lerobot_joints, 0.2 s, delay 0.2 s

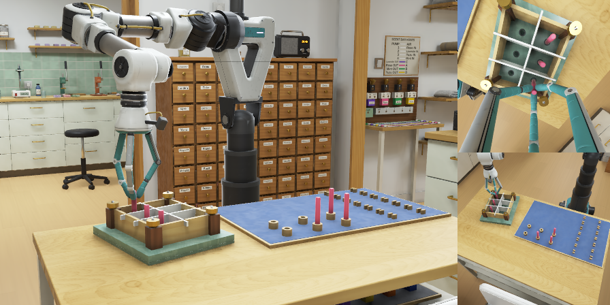R joints 44 93 -63 105 85 -71 113, 393 -619 862, -1 -2 -100, -15 -99 2, 7, tips 0 -8 199, 9 5 199, -9 6 199. Torso joints 384. Base. Camera 1464 -1134 1145, -80 58 -16, 59 81 0
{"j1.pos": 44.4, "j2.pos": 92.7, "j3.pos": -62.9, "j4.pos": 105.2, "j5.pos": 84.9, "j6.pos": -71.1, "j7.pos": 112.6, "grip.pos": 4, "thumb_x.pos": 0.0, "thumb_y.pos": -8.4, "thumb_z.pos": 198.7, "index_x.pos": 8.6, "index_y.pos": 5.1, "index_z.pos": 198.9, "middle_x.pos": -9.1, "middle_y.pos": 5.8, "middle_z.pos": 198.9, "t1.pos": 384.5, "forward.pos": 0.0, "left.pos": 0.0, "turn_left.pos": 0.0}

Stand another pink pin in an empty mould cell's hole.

{"j1.pos": 44.0, "j2.pos": 92.5, "j3.pos": -63.3, "j4.pos": 105.0, "j5.pos": 84.5, "j6.pos": -70.3, "j7.pos": 112.8, "grip.pos": 0, "thumb_x.pos": 0.0, "thumb_y.pos": 1.5, "thumb_z.pos": 195.2, "index_x.pos": -4.6, "index_y.pos": -2.5, "index_z.pos": 193.5, "middle_x.pos": 4.1, "middle_y.pos": -1.9, "middle_z.pos": 193.4, "t1.pos": 384.5, "forward.pos": 0.0, "left.pos": 0.0, "turn_left.pos": 0.0}
